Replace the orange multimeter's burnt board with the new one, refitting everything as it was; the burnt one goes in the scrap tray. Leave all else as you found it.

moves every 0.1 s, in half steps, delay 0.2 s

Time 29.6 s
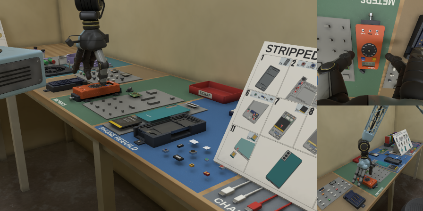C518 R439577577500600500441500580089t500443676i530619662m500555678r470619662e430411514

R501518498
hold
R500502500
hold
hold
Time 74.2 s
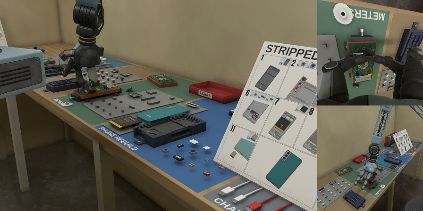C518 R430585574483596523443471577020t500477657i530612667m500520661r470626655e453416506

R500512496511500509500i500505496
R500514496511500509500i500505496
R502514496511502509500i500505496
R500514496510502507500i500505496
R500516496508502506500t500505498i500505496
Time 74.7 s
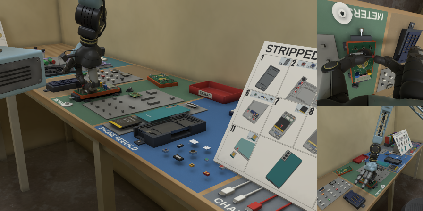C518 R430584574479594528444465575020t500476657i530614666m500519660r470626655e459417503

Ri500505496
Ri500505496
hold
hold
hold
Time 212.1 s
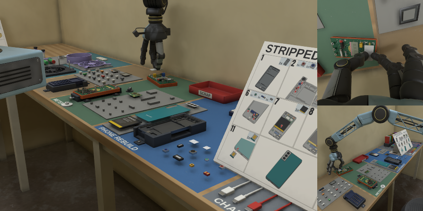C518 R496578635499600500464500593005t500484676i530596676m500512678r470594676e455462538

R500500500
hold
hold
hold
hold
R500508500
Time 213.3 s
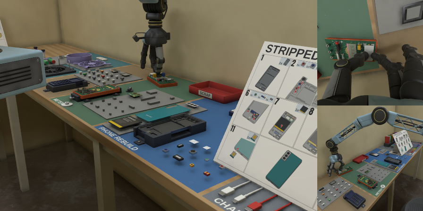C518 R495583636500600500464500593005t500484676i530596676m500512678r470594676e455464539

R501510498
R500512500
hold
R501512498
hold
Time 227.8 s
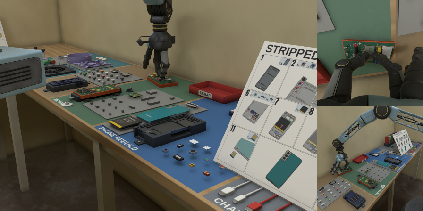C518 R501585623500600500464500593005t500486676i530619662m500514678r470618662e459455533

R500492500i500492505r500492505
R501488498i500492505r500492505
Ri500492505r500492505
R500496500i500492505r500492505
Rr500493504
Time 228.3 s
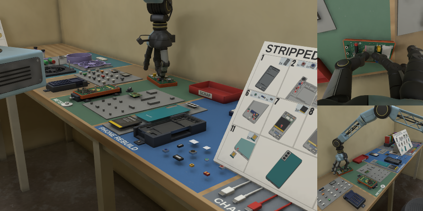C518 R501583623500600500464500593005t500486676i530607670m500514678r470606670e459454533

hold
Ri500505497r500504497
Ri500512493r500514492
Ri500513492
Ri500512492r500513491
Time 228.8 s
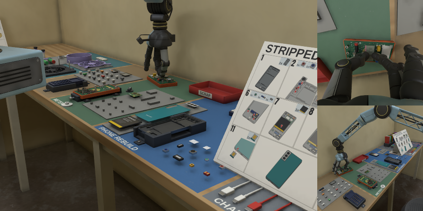C518 R501583623500600500464500593005t500486676i530602673m500514678r470601673e459454533

Rr500507494
Ri500505496r500505496
Ri500505496
Ri500505496
hold
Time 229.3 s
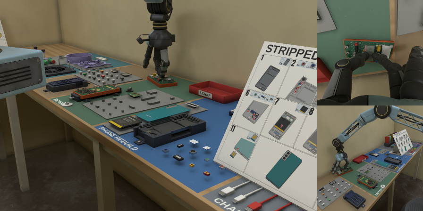C518 R501583623500600500464500593005t500486676i530616664m500514678r470614666e459454533

hold
R500486500
R498474504
R492464525
R481468549
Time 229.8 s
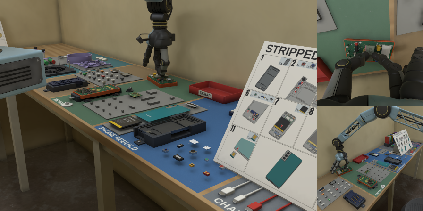C518 R501581623500600500464500593005t500486676i530621661m500514678r470617664e459454533

R476486561
R476504555
R488516532
R497518512500502500500
hold
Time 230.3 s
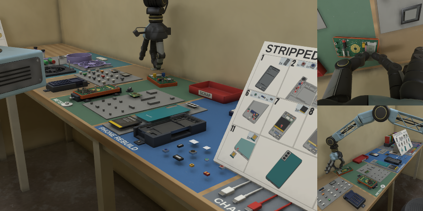C518 R496577635500600500464500593005t500486676i530621661m500514678r470617664e455459537

R501504498500500500500
hold
hold
hold
R500500500
hold
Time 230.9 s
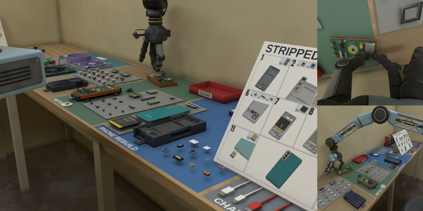C518 R496579635500600500464500593005t500486676i530621661m500514678r470617664e455462539

hold
R500508500
R500516500
R499518502
R499514502
R500510500
R503508499
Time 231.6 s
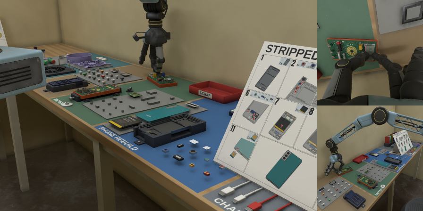C518 R496582636500600500464500593005t500486676i530621661m500514678r470617664e455464539

R500504500
R500504500
hold
hold
hold
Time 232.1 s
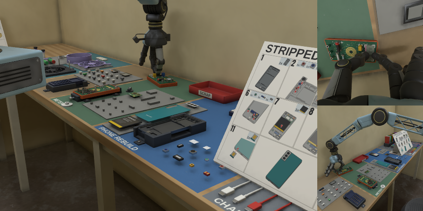C518 R496584636500600500464500593005t500486676i530621661m500514678r470617664e455465540

hold
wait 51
R500500500t500513494i500503498m500479491r500503498
R500498500t500501499i500501500m500498499r500501500
Rt500499500i500499500m500501500
R500496500i500499501r500499501
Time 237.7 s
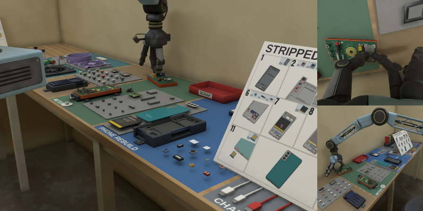C518 R496584636500600500464500593005t500486676i530621660m500514678r470618663e455465540

R500486500t500498500i500499501m500502500
R497470497500498500500t500496500i500501500m500503500r500502499
R485452478500492500500t500496500i500502498r500504496
R470442459500480500500i500503497m500501500r500506495
R454456439500456500500i500503497r500505496
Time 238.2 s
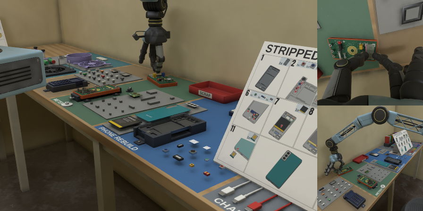C518 R495580635500600500463500593009t500483676i530621660m500516678r470618663e455463539

R443480425500434500500i500505496
R440498422497422501500r500504496
R444498423497418501500
R444500428499418502500
R447500427499418502500
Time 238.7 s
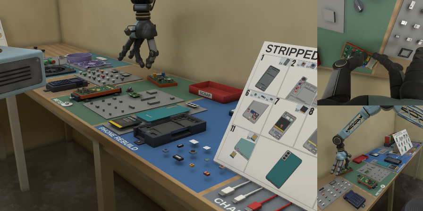C518 R483573618501600500423500564012t500481676i530624658m500517678r470623659e454440528

R445498426499418502500
R444500428497418501500
R445500426497420501500
R447500427497420501500
R447500427499426502500
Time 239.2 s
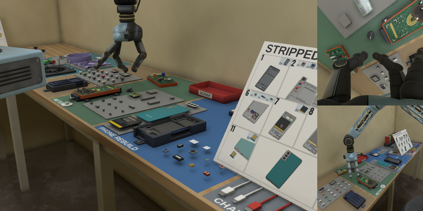C518 R468573599501600500400501494012t500481676i530625657m500517678r470625657e457426515

R447504431499436502500
R456514442499456502500
R463522454497476501500
R480524472
R492520488499498502500
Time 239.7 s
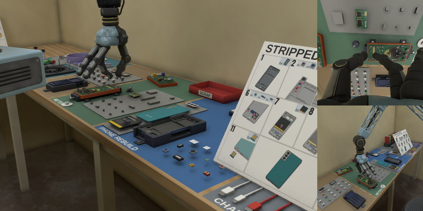C518 R455575581500600501418501442012t500481676i530625657m500517678r470625657e458418505

R499514497
hold
hold
hold
hold
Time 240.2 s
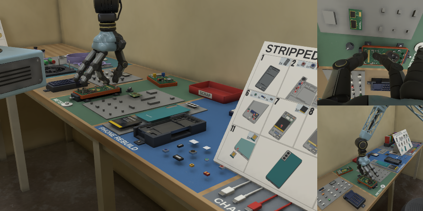C518 R453578579500600500420500441012t500481676i530625657m500517678r470625657e459419506

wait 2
R501506498t500498500m500502500
R503514499
R503516499t500498500
R502512501
R500508500
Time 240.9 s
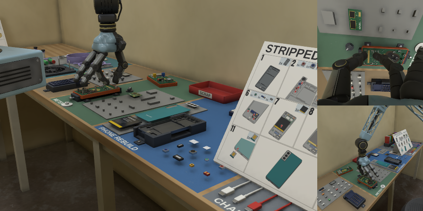C518 R454580579499600500419500441014t500480676i530625657m500518678r470625657e459420506

R500508500
R501506498
R501504498
R498502499
hold
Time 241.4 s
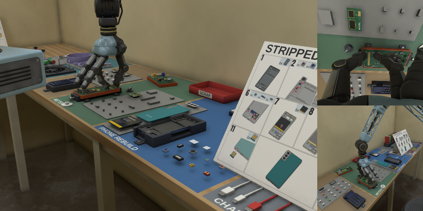C518 R454582579499600500419500441016t500479676i530625657m500519678r470625657e460422508

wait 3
Rt500499500
Rm500501500
hold
hold
Rt500503500m500497500
Rt500505500m500495500
hold
Rt500505500m500495500
Rt500505500m500495500
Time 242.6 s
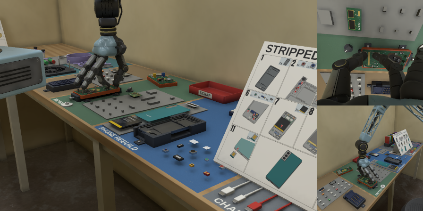C518 R454582579500600500419500441011t500481676i530625657m500516678r470625657e459422508

Rt500499500m500494500
Rt500513495i500498502m500480491r500497503
Rt500526487i500494505m500462477r500493506
Rt500537478i500493506m500449462r500493506
Ri500492506r500492506
R502498501i500492506r500492506
R502486501i500492506r500492506
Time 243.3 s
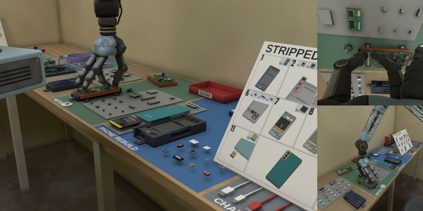C518 R454582579500600500419500441008t500482676i530620661m500513679r470619661e459422508

R502474501i500492505r500492505
R501468498i500492505r500492505
R501476498i500492505r500492505
R500488500i500492505r500492505
Ri500492504r500492504
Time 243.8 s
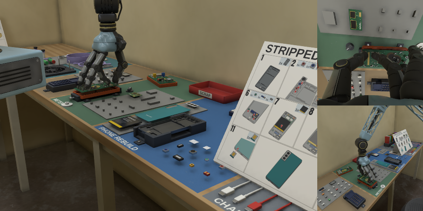C518 R454578579500600500419500441008t500482676i530608669m500514679r470608670e459419505

hold
hold
R500500500i500518489r500517490
Ri500520487r500521487
Ri500520486r500520486
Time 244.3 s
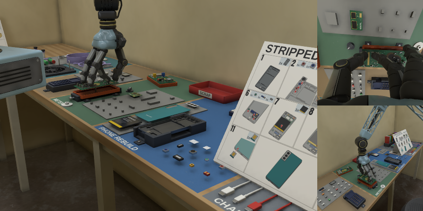C518 R454576579500600500419500441008t500482676i530598675m500514679r470598675e459418505

Ri500515488r500516487
hold
hold
hold
hold
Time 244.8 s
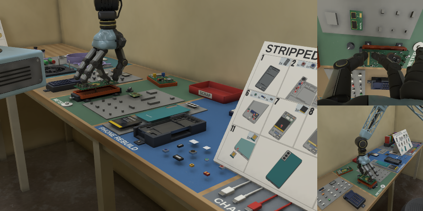C518 R454576579500600500419500441008t500482676i530624657m500514679r470624657e459418505

hold
R503484499
R512470498500502500500
R543458492501512498500
R579458484500524500500
R610472478499542502500e522490464
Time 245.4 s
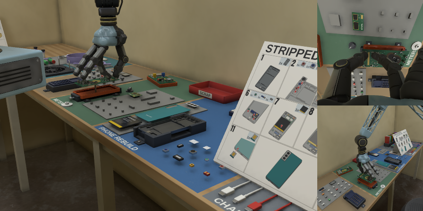C518 R455572579500600500419500442008t500482676i530626656m500514679r470626655e459417503

R627488474499558502500e526502474
R632498477500568500500
R636500474500570500500
R634500473500570500500
R633500475498570499500
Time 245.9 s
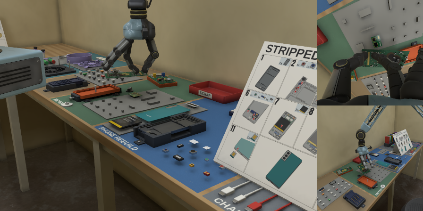C518 R485567573499600500401499484008t500482676i530626656m500514679r470626655e464415495

R633500475499570497500
R634500473501570498500
R632500472501570498500
R631500474500568500500
R623500477501560498500
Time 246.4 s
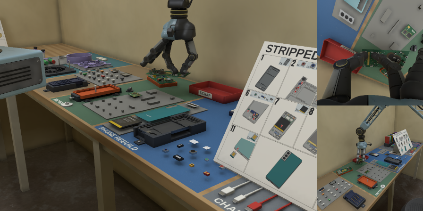C518 R520567566499600500412499547008t500482676i530626656m500514679r470626655e473421493

R614504477501548498500
R596510480501530498500
R574516486501514498500
R543520492501504498500
R517518496
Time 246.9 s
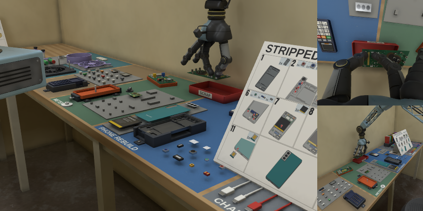C518 R549569561499600501439499579008t500482676i530626656m500514679r470626655e484432493

R505512498
hold
R500500500
hold
hold
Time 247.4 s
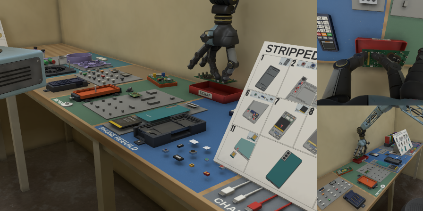C518 R553572560499600501440499580008t500482676i530626656m500514679r470626655e487436493

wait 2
R500514500500502500500
R502530501
R504548502
R504554502
R500548500500502500500
R502534501
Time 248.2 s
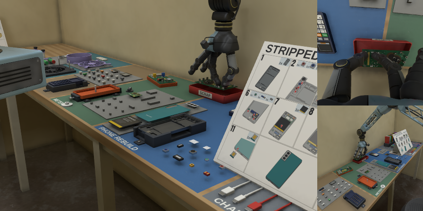C518 R554579560499600501441499580008t500482676i530626656m500514679r470626655e488440494

R502520501
R500514500
hold
hold
R500500500
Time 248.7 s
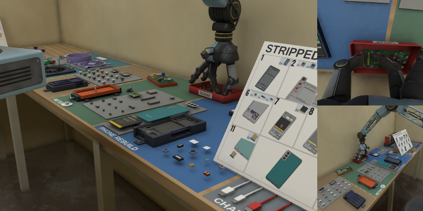C518 R554586560499600501441499581008t500482676i530626656m500513679r470626655e491445496

hold
hold
R500502500
R500504500
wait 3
R500500500t500520491m500471485
R500498500t500501500m500499500
Rt500499500m500501500
hold
R500492500t500498500m500502500
R500486500t500497500m500504500
R500482500t500496499i500499501m500505499r500499501
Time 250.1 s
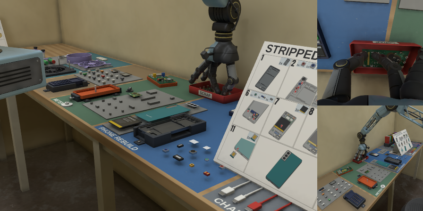C518 R554586560499600501441499581009t500482676i530626656m500514679r470626655e491445496

R500486500t500498499
R500492500
Rm500501500r500499501
hold
hold
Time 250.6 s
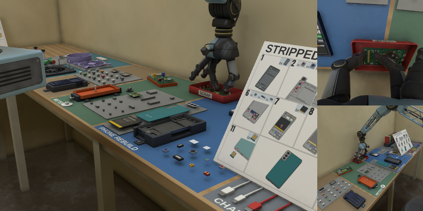C518 R554583560500600501441499581017t500479676i530625656m500519678r470626656e490443495

R500486500t500496500m500504500
R497472501t500493500m500507500
R496456505t500490500m500510500
R490454513500498500500t500489500m500511500
R470462539500490500500
R445478566500480500500m500504500
